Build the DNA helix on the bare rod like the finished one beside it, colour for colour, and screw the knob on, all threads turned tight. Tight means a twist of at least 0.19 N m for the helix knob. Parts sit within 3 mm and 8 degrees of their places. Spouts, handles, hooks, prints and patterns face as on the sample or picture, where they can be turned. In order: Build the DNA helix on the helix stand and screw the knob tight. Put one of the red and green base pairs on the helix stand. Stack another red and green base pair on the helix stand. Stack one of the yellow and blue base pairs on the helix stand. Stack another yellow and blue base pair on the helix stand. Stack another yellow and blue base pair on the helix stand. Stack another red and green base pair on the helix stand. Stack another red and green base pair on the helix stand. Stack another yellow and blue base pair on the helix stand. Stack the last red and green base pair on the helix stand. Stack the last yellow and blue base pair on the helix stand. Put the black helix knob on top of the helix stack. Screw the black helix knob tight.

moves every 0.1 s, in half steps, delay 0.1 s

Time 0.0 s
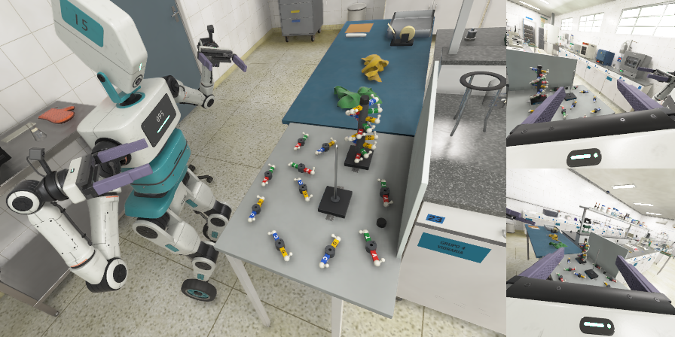C543 R416594373591507541542489410128e362663333 L455601496542507410418461459128e399666570

hold
R500494500 L500494500
R500480500e499480498 L500480500e501480502
R500464500e500464500 L500466500e500464500
R500458500e501458502 L500458500e499458498
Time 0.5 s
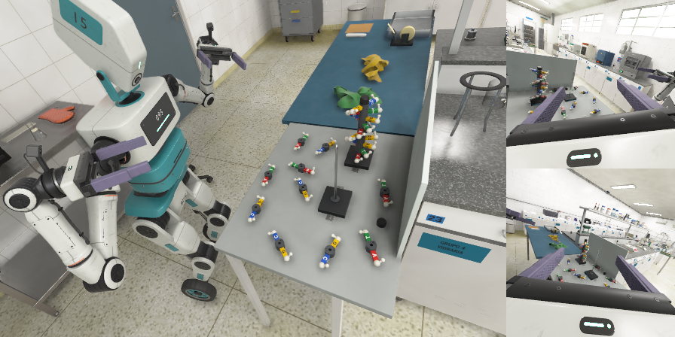C543 R416590373591507542542489410128e362660332 L455598496542507410418461459128e399664571

R500462500e501462504 L500462500e498462497
R500474500e502474506 L500474500e498474497
L500490500
hold
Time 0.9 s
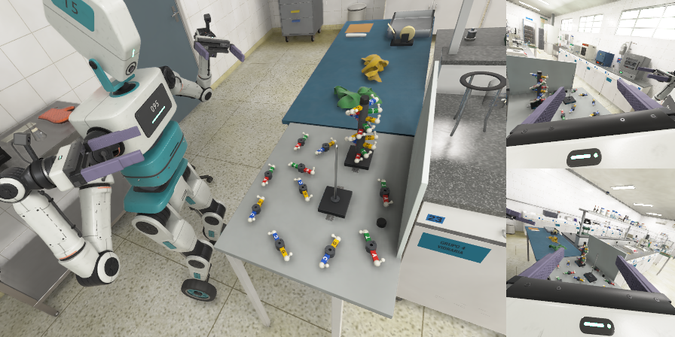C543 R416583373591507541542489410128e362652333 L455591496542507410418461459128e399656570

hold
hold
hold
B502500500
B510500497
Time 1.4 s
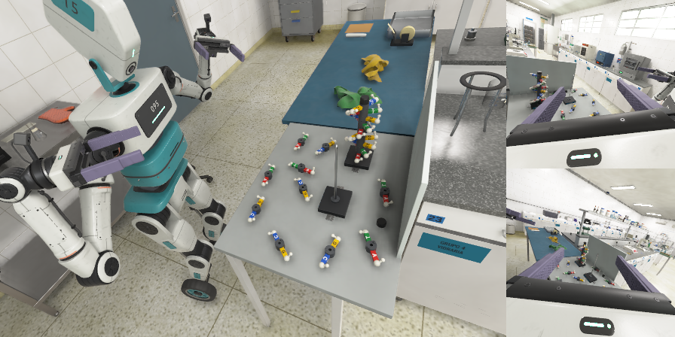C543 R416584373591507541542489410128e362652333 L455591496542507410418461459128e399655570

B522500493
B536500490
B548499487
B556499485
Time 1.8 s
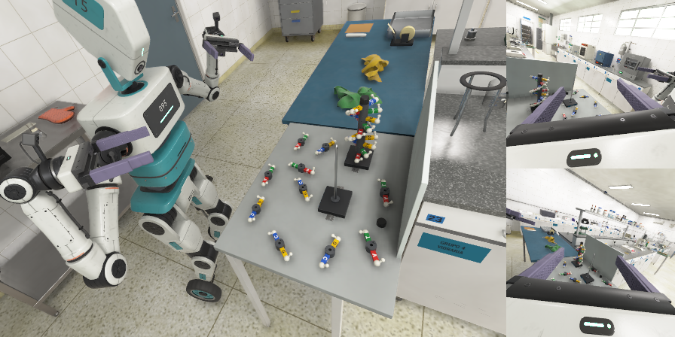C543 R425583369592507539540489409128e369652331 L467591491540507409417461461128e410655568

B560499483
B560499483
B556499484
B550500486
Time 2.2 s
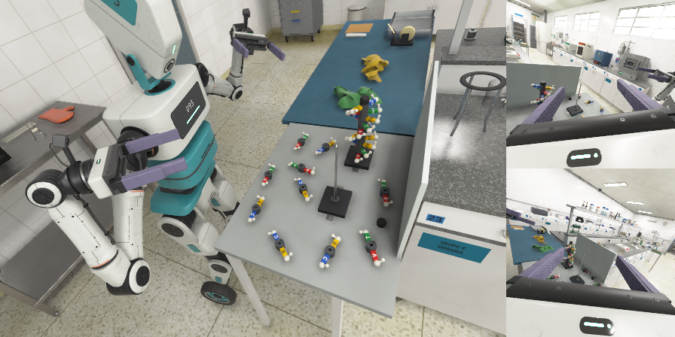C543 R447584360594507535535489407128e388652325 L494591480535507407415461465128e440655559

B540500489
B528500492
B514499496
hold
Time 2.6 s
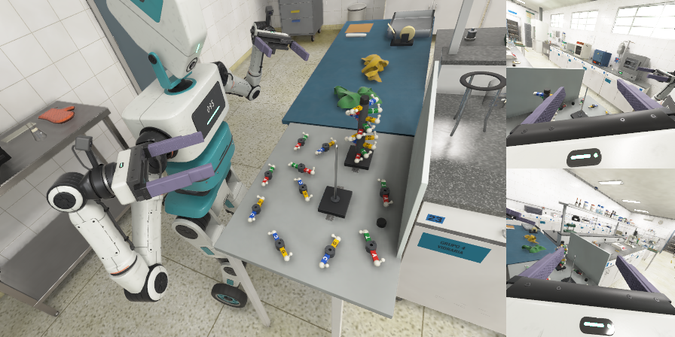C543 R460584354595507532532489406128e401652320 L511591472532507406414461468128e462655553

hold
hold
hold
hold
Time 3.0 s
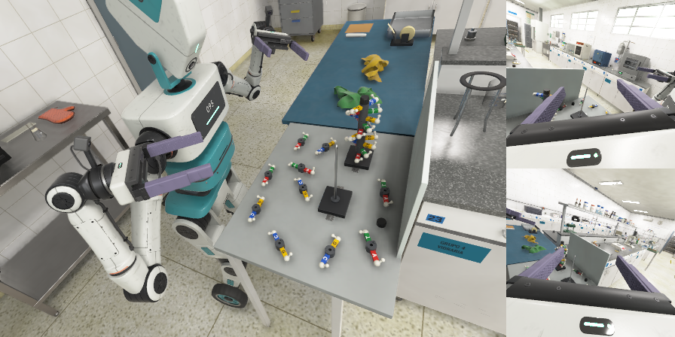C543 R459583354595507532532489406128e402652320 L510591473532507406414461468128e463655552

hold
R502502499
R518510491499502506500
R538522481500504510500
R561538474499506516500
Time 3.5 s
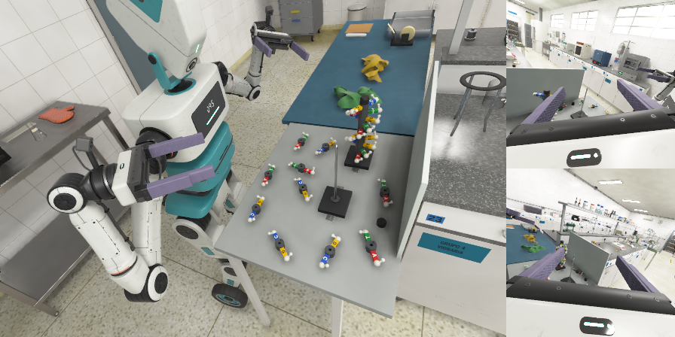C543 R460584354595509531532489406128e401653320 L510591472532507406414461468128e463655552

R578554471499506521500
R583566477497508522500
R580576487497510522500
R578580494497510522500
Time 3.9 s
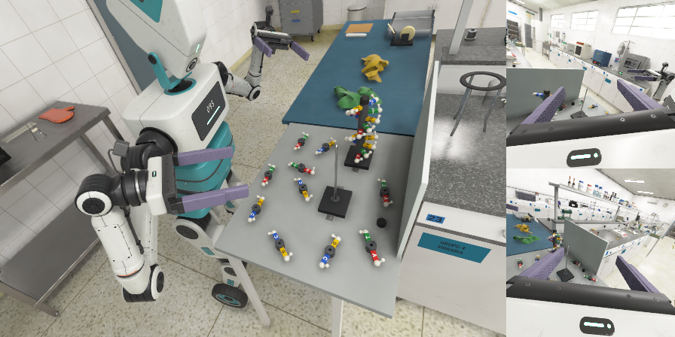C543 R476595348594523527529493405128e398653321 L511591472532507406414461468128e463655552

R576582498498510524500
R573584500500510523500
R571584501499508521500
R572584503497508522500
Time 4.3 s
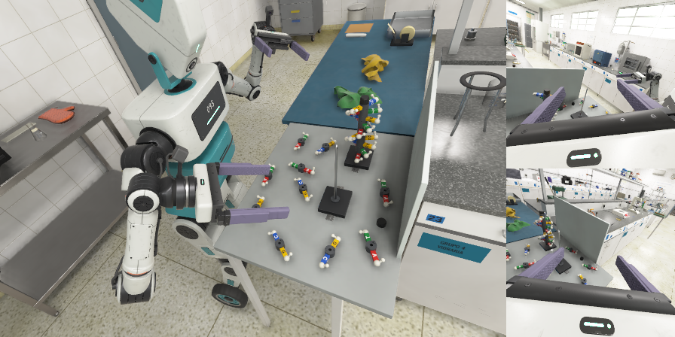C543 R493613347590539521524496403128e395651319 L511591472532507406414461468128e463655552

R572584506498508524500
R569584505500510523500e543472480
R569584505499510521500e564494494
R570584507499508521500e579508508
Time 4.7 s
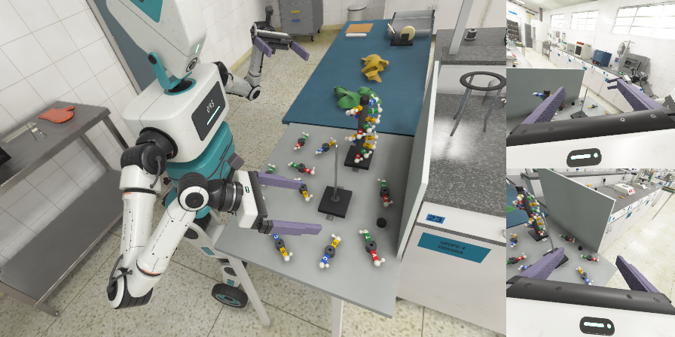C543 R509632348582555515519499402128e400643314 L510591472532507406414461468128e463655552

R570584507499508521500e583520520
R570584507499508521500e585524529
R569584508498508524500
R569584508498508524500
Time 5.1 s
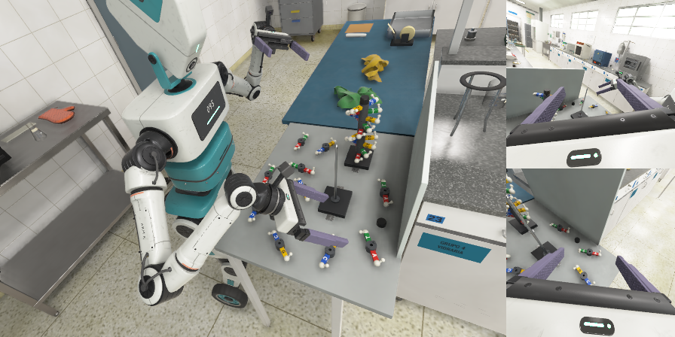C543 R524651350573568509513500401128e418646317 L510591472532507406414461468128e463655552

R569582508499508521500
R566580508499508521500
R563576507497508520500
R550558507498506514500
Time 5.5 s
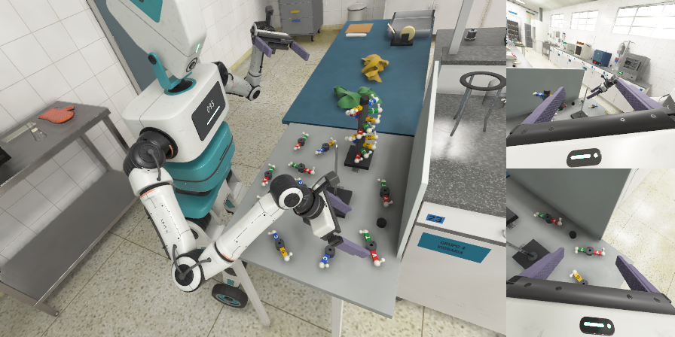C543 R539670351560580505507501400128e435649326 L510591472532507406414461468128e463655552

R534538505500504510500
R517518499499504506500
R506506501
hold
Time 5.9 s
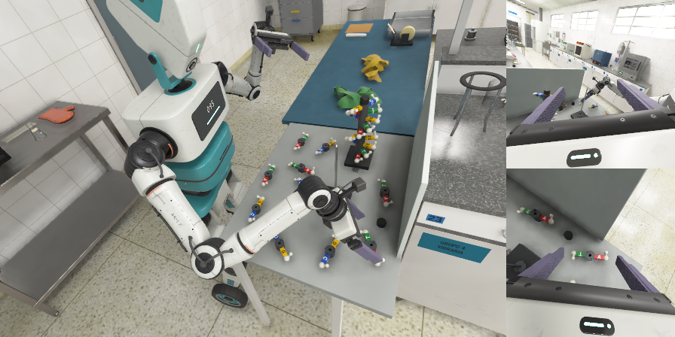C543 R547679352552585502504500400128e444649331 L511591472532507406414461468128e463655552

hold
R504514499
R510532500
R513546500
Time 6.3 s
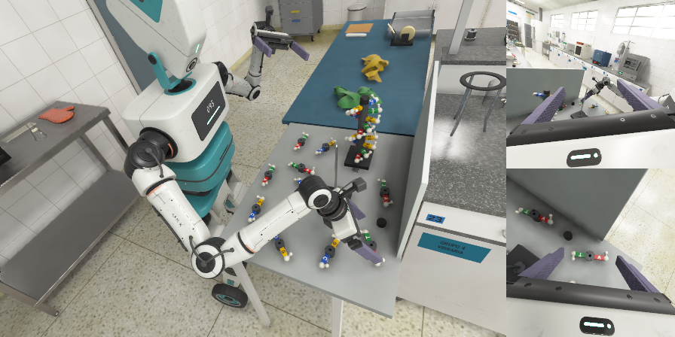C543 R547680352553585502503500400128e444649332 L510591472532507406414461468128e463655552

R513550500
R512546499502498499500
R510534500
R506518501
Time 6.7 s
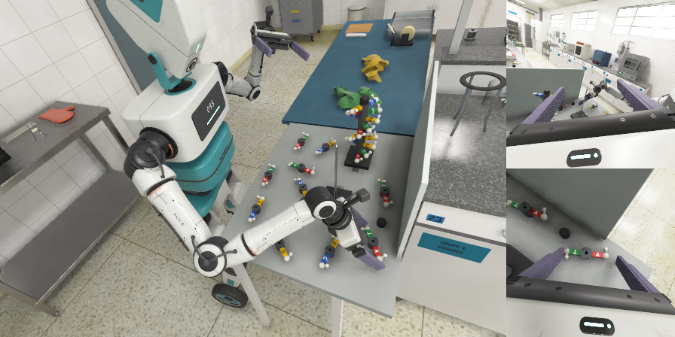C543 R550690352553585502504500400128e444652334 L511591472532507406414461468128e463655552

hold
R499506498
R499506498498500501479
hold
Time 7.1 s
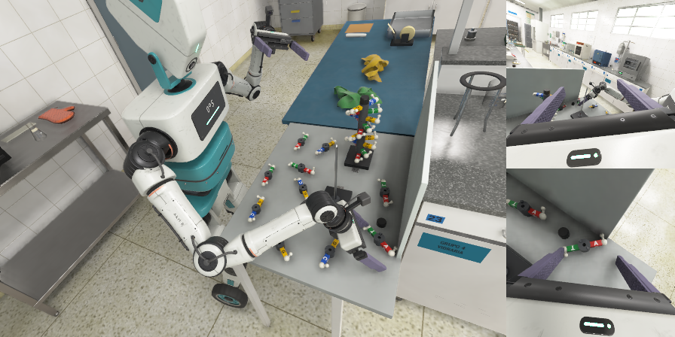C543 R551692352553584503504501400128e443653334 L510591472532507406414461468128e463655552

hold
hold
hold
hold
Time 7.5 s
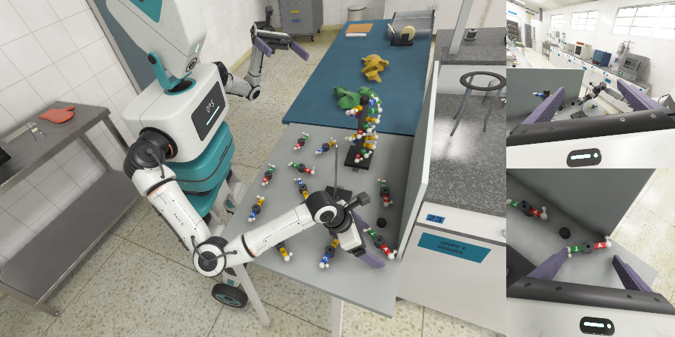C543 R551692353554584504505502400107e443653334 L510591473532507406414461468128e463655552

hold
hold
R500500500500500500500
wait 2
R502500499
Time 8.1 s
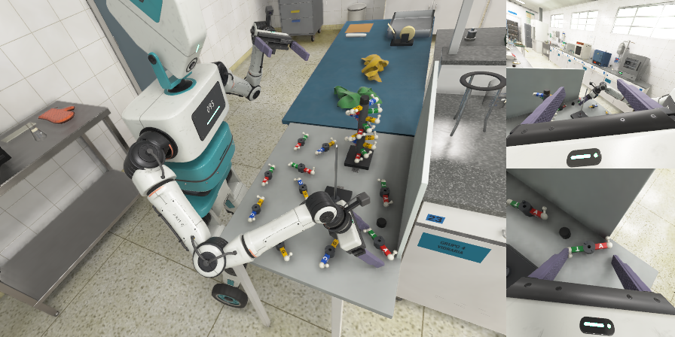C543 R550692353554584505505502400107e443653334 L511591472532507406414461468128e463655552

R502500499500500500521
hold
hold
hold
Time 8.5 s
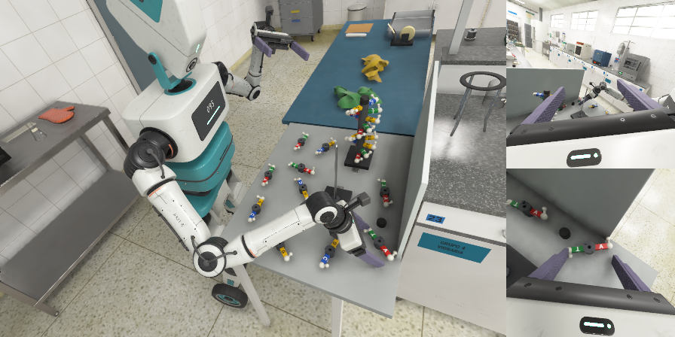C543 R551692353554584505505502400113e443653334 L511591472532507406414461468128e463655552

hold
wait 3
R499482498496502501500
R495462496
R486458495
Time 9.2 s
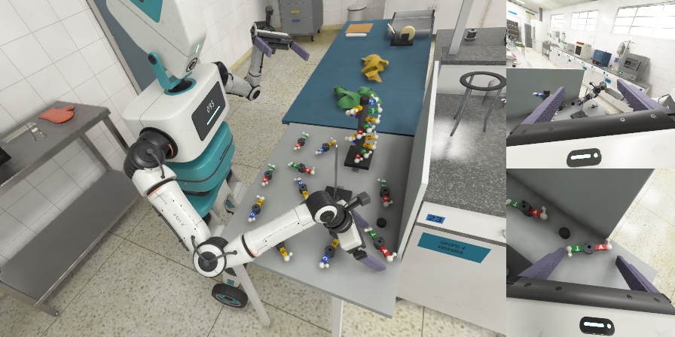C543 R551691353553584503504501400128e444652334 L511591472532507406414461468128e463655552

R480466497
R486480498
hold
hold
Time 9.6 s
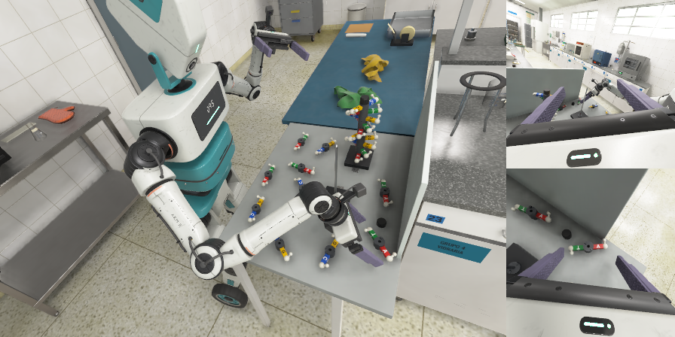C543 R547683352553584502504500400128e443650332 L510591472532507406414461468128e463655552

hold
R491500517500496500500
R476500538500490500500
R462500559500484500500
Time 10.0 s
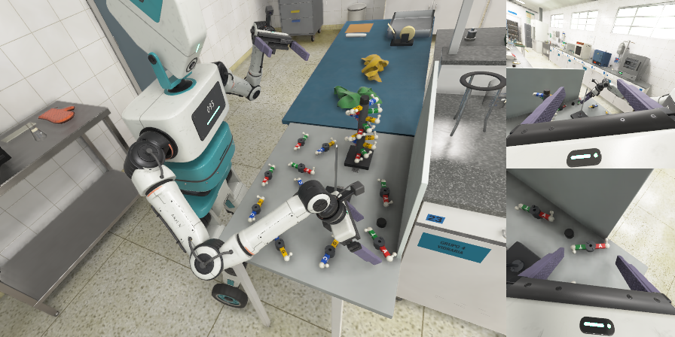C543 R546683355553584504506500400128e442651332 L511591472532507406414461468128e463655552

R452500572500478500500
R446502581501476502500
R445502587501474502500
R447500588498474501500
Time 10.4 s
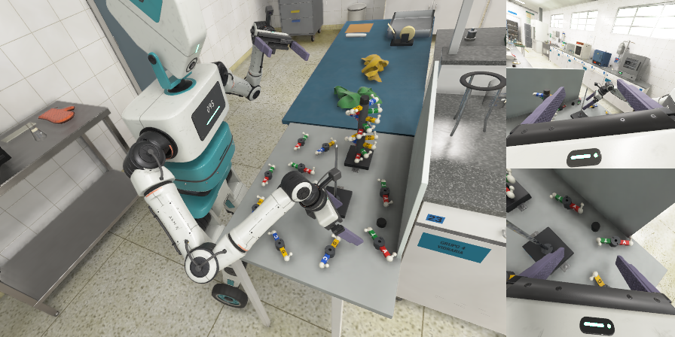C543 R535683371552584512522500403128e438653331 L510591472532507406414461468128e463655552

R448500590500474500500
R452500592501474502500
R455502592501474502500e509518526
R459502594501476502500
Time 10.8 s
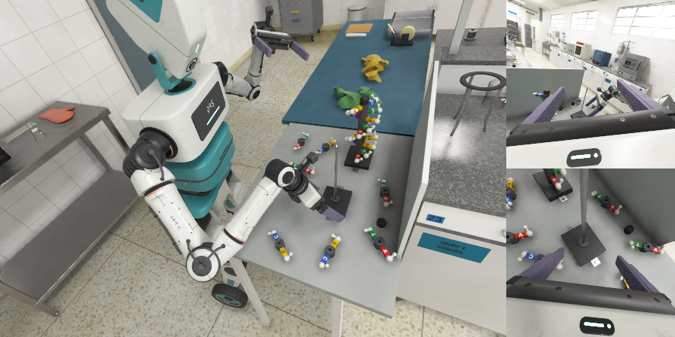C543 R524683391549585522541500409128e437656333 L510591472532507406414461468128e463655552

R463500596501476502500
R468498597500474500500
R471500597500474500500
R472500599500474500500
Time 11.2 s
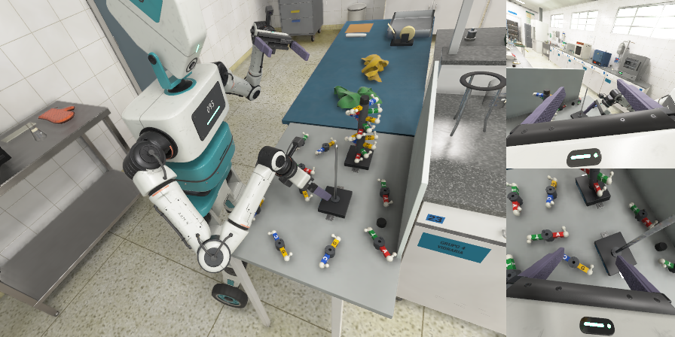C543 R516683412544585530558500418128e442659340 L511591472532507406414461468128e463655552

R475500599500474500500
R477500595501476502500
R478500587501478502500
R482500569502482499500
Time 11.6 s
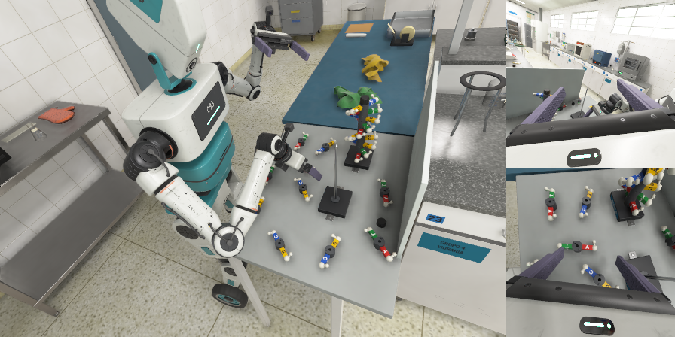C543 R511683433537585538572500430128e449660350 L511591472532507406414461468128e463655552

R489500546502488499500
R494500522
hold
hold
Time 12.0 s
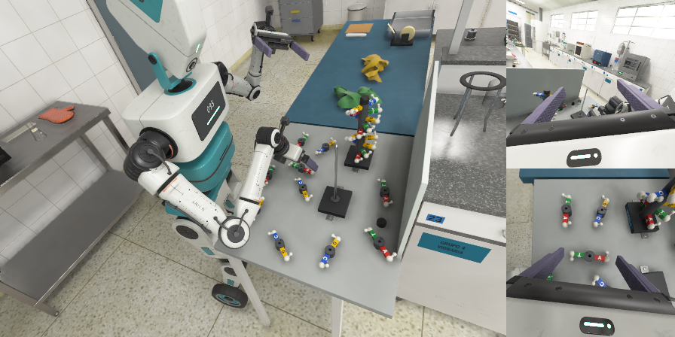C543 R509683442534585541577500436128e453660356 L511591472532507406414461468128e463655552

hold
R504520505
R507538510
R507544510
R506538511e486516511
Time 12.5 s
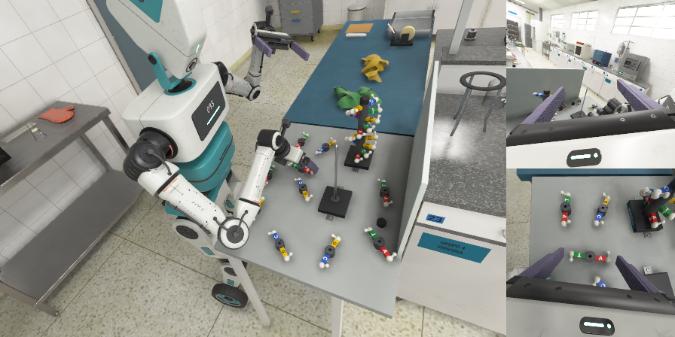C543 R509686443534585541577500436128e452662357 L510591472532507406414461468128e463655552

R504524505
hold
hold
R500500500500500500479
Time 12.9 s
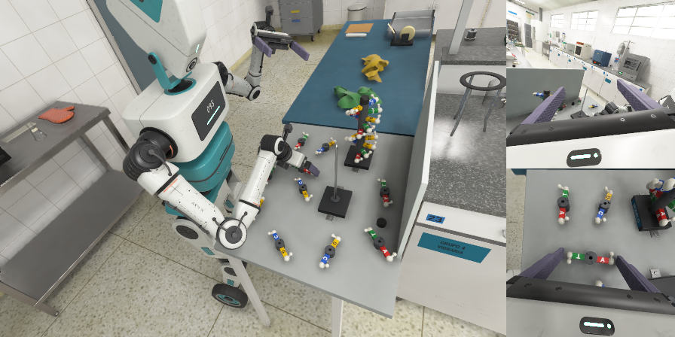C543 R510693444534585541577500436128e450664358 L511591472532507406414461468128e463655552

hold
hold
hold
hold
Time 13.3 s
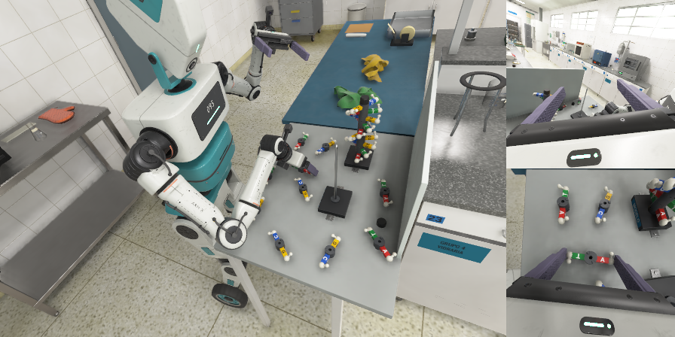C543 R510693444534585541577500436116e449664358 L511591472532507406414461468128e463655552

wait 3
R500478500
R502452499500504500500
R509430488500514500500
R515418474500524500500
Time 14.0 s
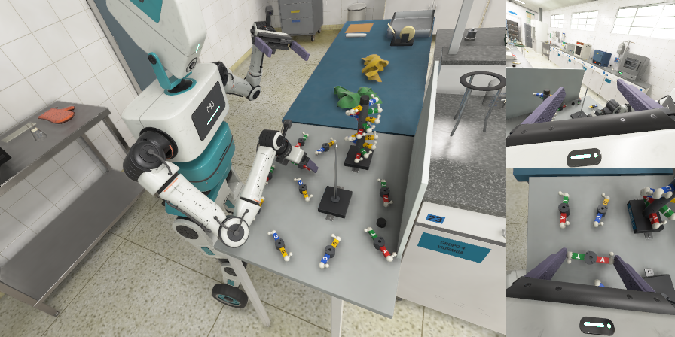C543 R511686444535585540575500434116e452662358 L511591472532507406414461468128e463655552

R521420464498530501500
R523430460498536501500e540454493
R526436458500538500500e543438477
R525438456500538500500e542430473
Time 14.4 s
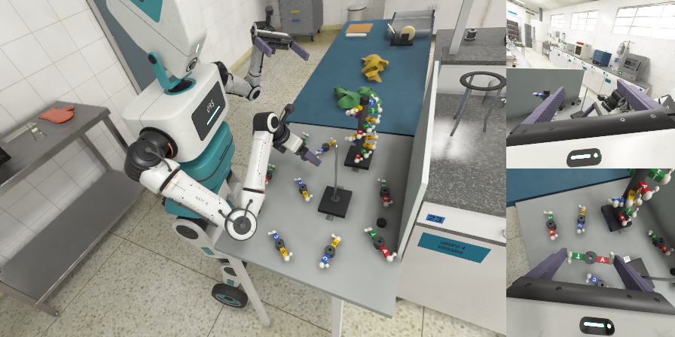C543 R514671437543585532560500420116e459655359 L511591472532507406414461468128e463655552

R523438457500538500500e540426477
R523436457500538500500e537422479
R522436456500536500500e532418483
R523436455500536500500e527416482
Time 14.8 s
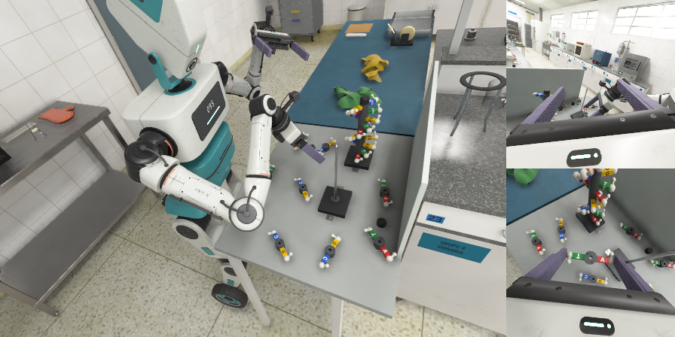C543 R520657427550585518534500406116e468639353 L510591472532507406414461468128e463655552

R523438455500538500500e523414487
R522438456500538500500e518414491
R520438457500538500500e513410490
R522438456500538500500e508408494
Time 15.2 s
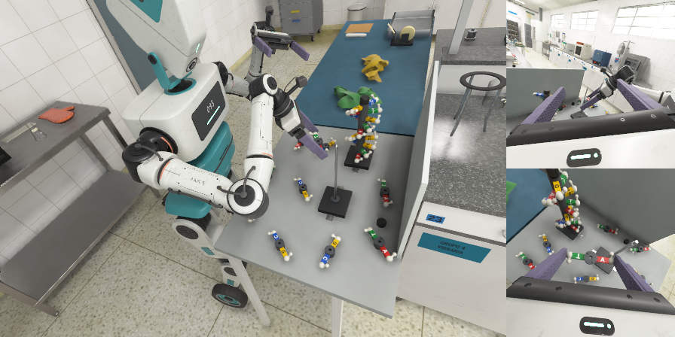C543 R525641416553585501502500400116e473620350 L511591472532507406414461468128e463655552

R522440453500538500500e501412494 Le500500500
R521444451500536500500e495414494
R523450450500536500500e491420494
R524456449500534500500e488428497
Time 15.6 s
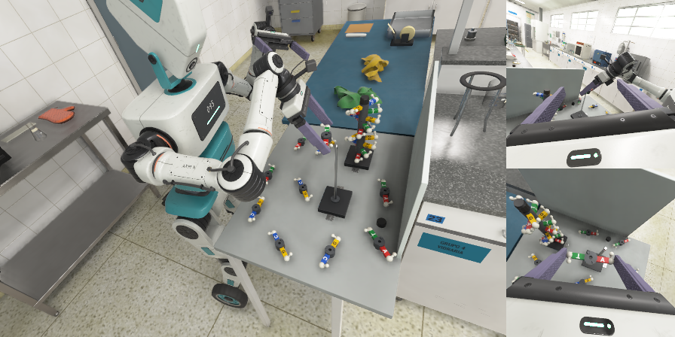C543 R530629406551585486474500404116e473600349 L511591472532507406414461468128e463656552

R520472457500526500500e486444495
R514486469500518500500e488462494
R508494484500510500500e493478498
R504498495
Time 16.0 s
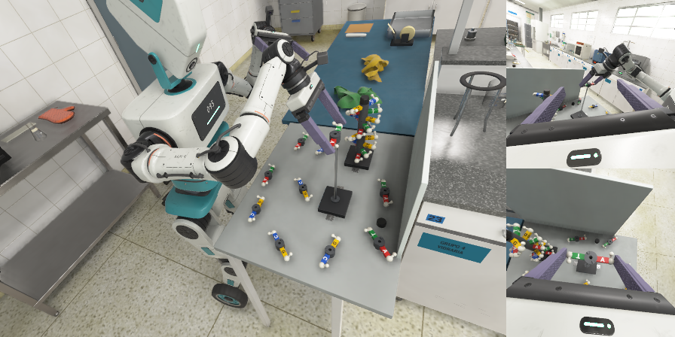C543 R534623397548585477456500410116e471588348 L511591472532507406414461468128e463655552

hold
hold
R500514500e495496494
R498532501e493494490
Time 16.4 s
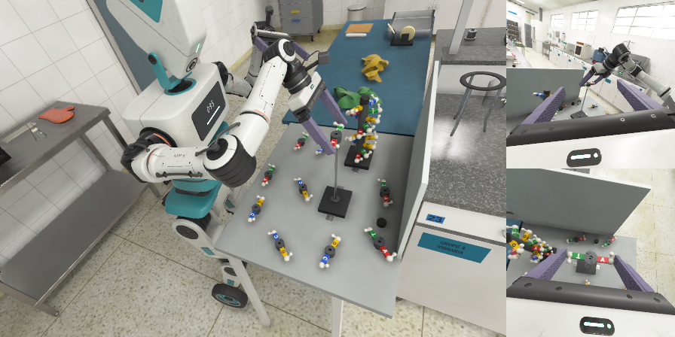C543 R534623397548585477456500410116e471587348 L511591472532507406414461468128e463655552

R500542500e497508490
R500552500e502524489
R498574501e503538488
R498592501e503544488
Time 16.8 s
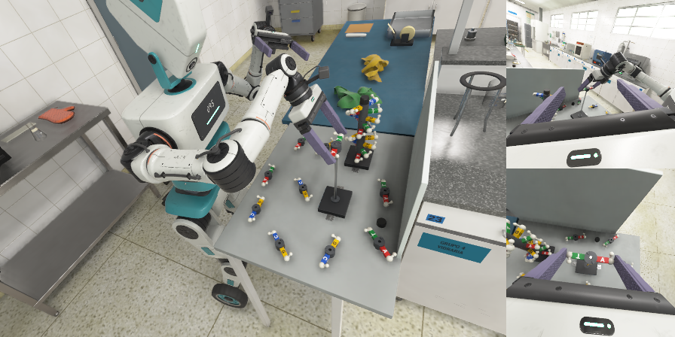C543 R534634397548585477456500410116e470588346 L511591472532507406414461468128e463655552

R498600501
R498602501
R498602501
R498602501
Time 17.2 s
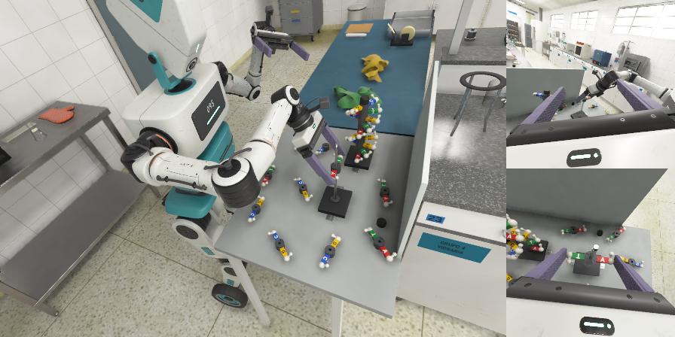C543 R534656397548585476456500410116e471599344 L511591472532507406414461468128e463655552

R498602501
R498598501
R498586501
R498570501
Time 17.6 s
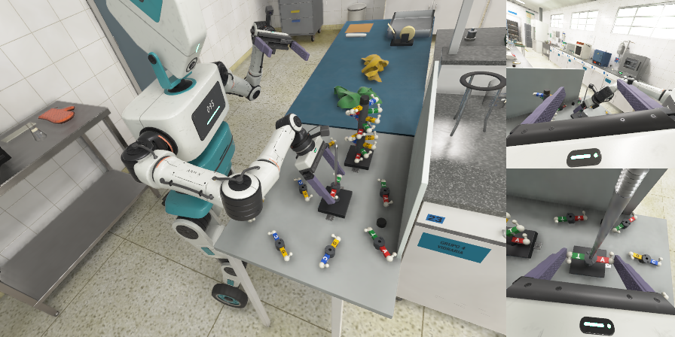C543 R534678397548585476456500410116e472611345 L511591472532507406414461468128e463655552

R498548501
R498528501
R498512501
hold
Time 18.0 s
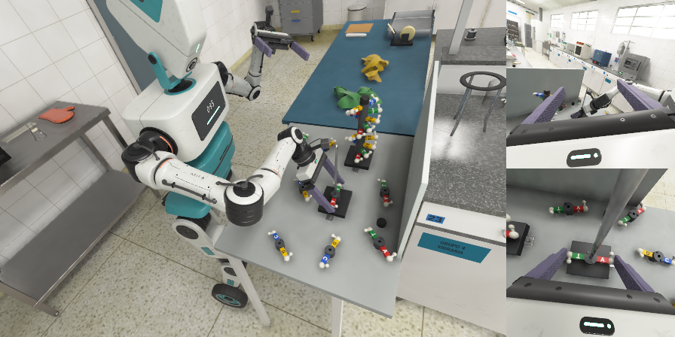C543 R534687397548585476456500410116e471617345 L511591472532507406414461468128e463655552

hold
R498500501500500500512
hold
hold
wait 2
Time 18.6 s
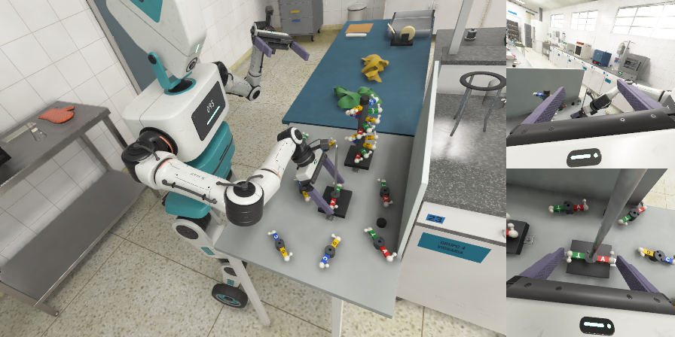C543 R534687397548585476456500410128e471617346 L510591472532507406414461468128e463655552

hold
R497490502
R485476506
R469460509e500476493
R455444507e496466485
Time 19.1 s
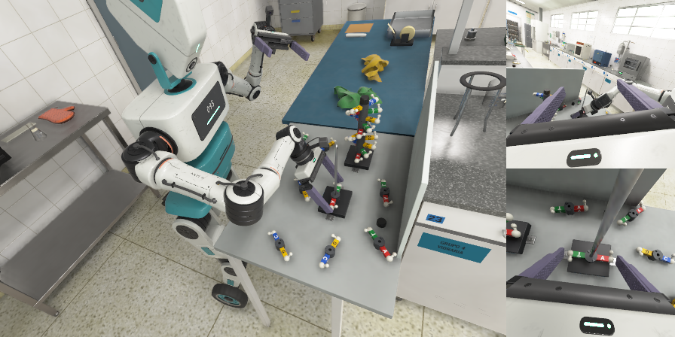C543 R532685398548585477456500410128e471616345 L511591472532507406414461468128e463655552

R450444483e485470471
R454462447e464478439
R463480418e448484424
R470490407e436488418
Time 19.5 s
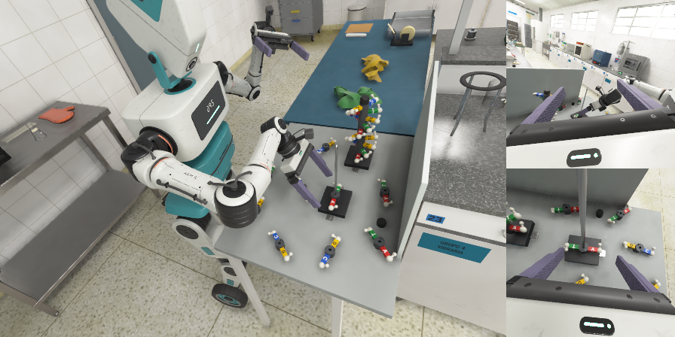C543 R522674394548584477456500410128e467610338 L510591473532507406414461468128e463655552

R477494404e428490422
R482494403e424488430
R491494402
R498494401
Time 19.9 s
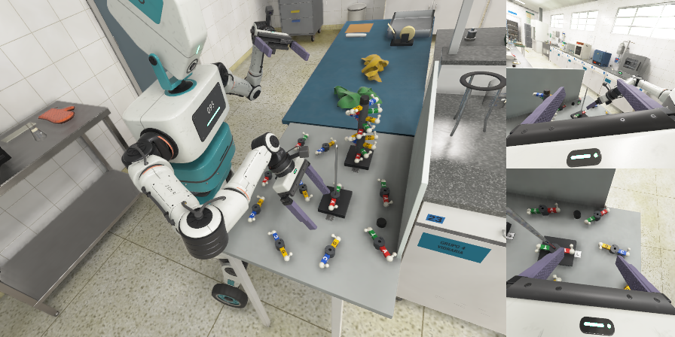C543 R517672373548584477456500410128e452607321 L511591472532507406414461468128e463655553

R506496402
R512494403
R516494405
R519494410e453492481
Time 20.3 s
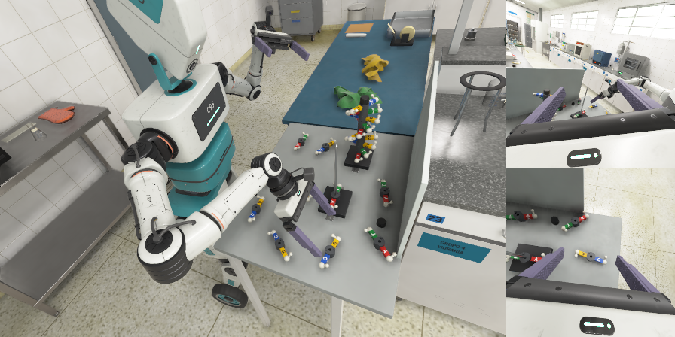C543 R518671351548585477456500410128e435607311 L510591472532507406414461468128e463655552

R518496424
R512496443500502500500
R506498468
R503500488
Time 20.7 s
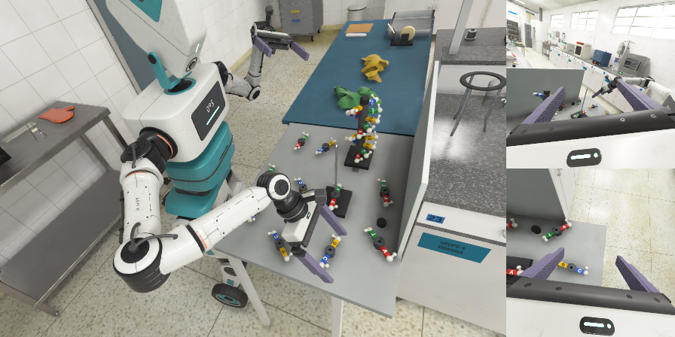C543 R521670335548585477456500410128e427606308 L510591472532507406414461468128e463655552

hold
R500500500
hold
hold
L500502497501500502500
